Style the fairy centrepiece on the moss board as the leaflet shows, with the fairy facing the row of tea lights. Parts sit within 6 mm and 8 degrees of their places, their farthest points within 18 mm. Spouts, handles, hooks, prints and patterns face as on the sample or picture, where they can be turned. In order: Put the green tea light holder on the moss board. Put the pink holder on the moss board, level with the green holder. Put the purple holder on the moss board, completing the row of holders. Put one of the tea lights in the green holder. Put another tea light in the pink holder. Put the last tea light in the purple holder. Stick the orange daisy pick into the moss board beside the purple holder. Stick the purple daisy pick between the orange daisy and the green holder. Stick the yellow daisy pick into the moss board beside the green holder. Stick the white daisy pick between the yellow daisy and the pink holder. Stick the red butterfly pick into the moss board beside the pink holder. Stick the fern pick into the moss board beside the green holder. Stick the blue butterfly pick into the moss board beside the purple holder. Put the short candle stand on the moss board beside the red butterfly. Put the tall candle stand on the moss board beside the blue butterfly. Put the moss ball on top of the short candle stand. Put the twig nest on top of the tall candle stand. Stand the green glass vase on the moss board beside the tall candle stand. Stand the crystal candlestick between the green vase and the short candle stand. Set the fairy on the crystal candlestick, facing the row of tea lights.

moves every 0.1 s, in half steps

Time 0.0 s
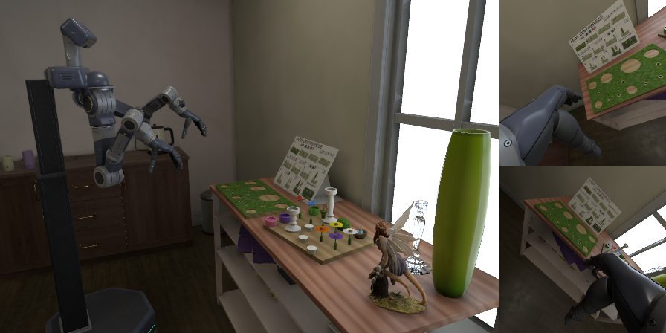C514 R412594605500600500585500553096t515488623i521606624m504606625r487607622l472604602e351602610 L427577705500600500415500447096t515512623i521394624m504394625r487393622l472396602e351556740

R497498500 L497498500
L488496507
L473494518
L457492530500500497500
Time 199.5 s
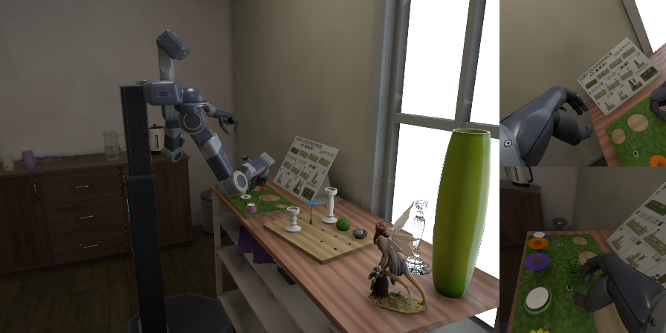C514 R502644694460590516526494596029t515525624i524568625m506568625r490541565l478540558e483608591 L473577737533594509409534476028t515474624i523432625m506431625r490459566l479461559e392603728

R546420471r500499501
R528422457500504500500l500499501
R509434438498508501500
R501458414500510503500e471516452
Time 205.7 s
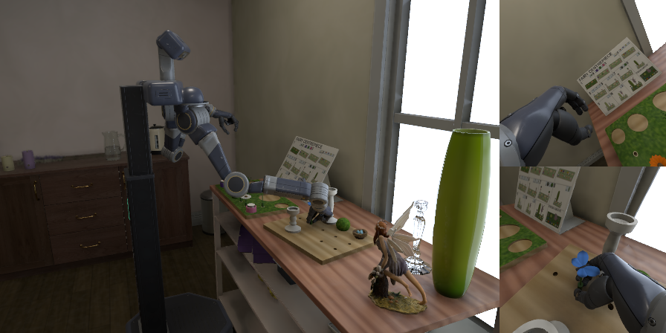C514 R563651601465586538574500567012t515532624i524559625m506557626r490540566l479539560e487600565 L473577737533594509409534476028t515474624i523432625m506431625r490459566l479461559e392603728

Rt500503500i500495500m500495500
Rt500504500i500495500m500495500
Rt500499500i500495500m500500499
Rt500501500m500498499
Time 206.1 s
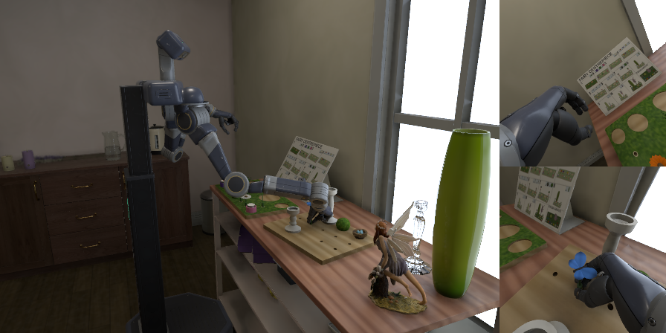C514 R563651601465586538574500567007t515532624i524554626m506555626r490540566l479539560e487600565 L473577737533594509409534476028t515474624i523432625m506431625r490459566l479461559e392603728

Rt501507498i499498499m500495497r500500499l500500499
Rt502515496i498497498m500492497r500500497l501500497
Ri498497498
Rt501513496i498495498m499492497r500500497l501501497
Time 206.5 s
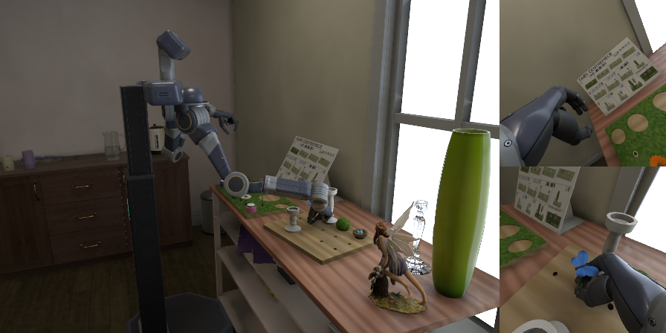C514 R563651601465586538574500567005t516535624i523554625m507555626r490540564l479539557e487600565 L473577737533594509409534476028t515474624i523432625m506431625r490459566l479461559e392603728

R496494501m499491496r500500497l501501497
R496484501t500511496r500500497
R496474501r500500497l500500498e500496490
R496462501t501513495i499493497m499490495r500500497l500500498
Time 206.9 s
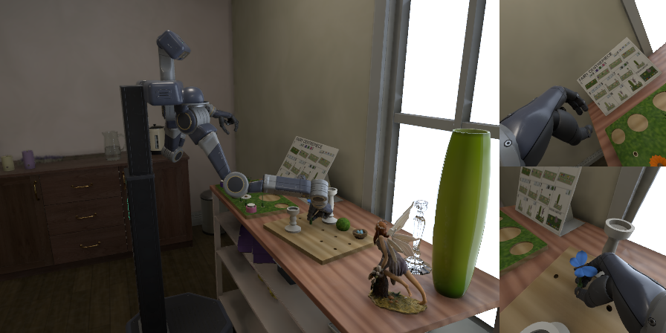C514 R563647601465586538574500567004t515535624i523554625m507554626r490540560l479540554e487600564 L473577737533594509409534476028t515474624i523432625m506431625r490459566l479461559e392603728

R483458510t501512496i499494497m499492496l500500498
R464466529i499495498r500501497l500501498
R451476542t500513496i499495498m499492496
R446486545t500514496i499494498m499491496l500501499
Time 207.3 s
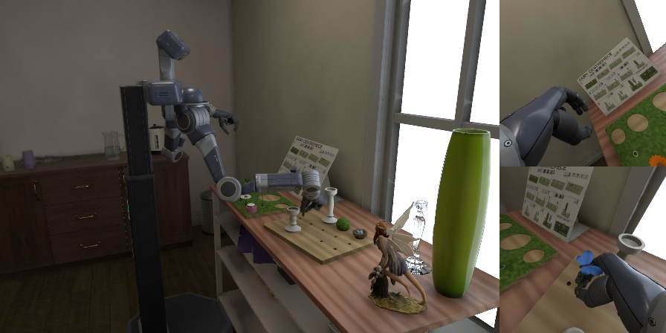C514 R555640608466586538574500567004t516535624i524554625m506554626r491541557l479541552e480605564 L473577737533594509409534476028t515474624i523432625m506431625r490459566l479461559e392603728

R453492540t500516494i499492497m499490495r499501499l500501499
R463496530t500516494i498492497
R476498518t500513496i498494498m500491496r499501499l500501499
Rt499510497i498496498m500492496r500502499
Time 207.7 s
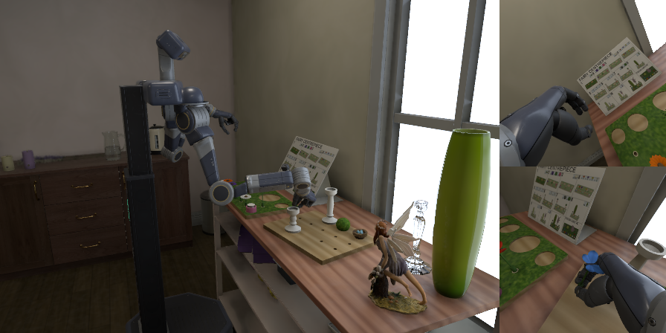C514 R548640613466586538574500567003t516536623i524553625m506554626r490542556l478542551e473609567 L473577737533594509409534476028t515474624i523432625m506431625r490459566l479461559e392603728

hold
Ri499495498
hold
B500504500
